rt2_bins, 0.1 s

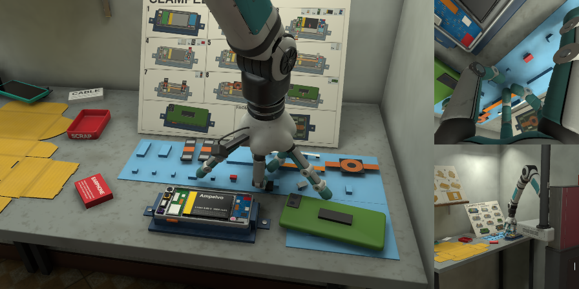R 639 -101 12, 12 2 -99, 98 13 13, 15, tips 0 -18 136, 113 -37 129, 9 12 132, -9 12 132, -113 -37 129. Base. Camera 81 -281 485, 74 37 -57, 42 -91 -4

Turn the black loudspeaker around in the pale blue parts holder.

0 128 129 127 128 128 128 233 128 128 128 128 128 128 128 128 128 128 128 128 128 128 128 128 128 128
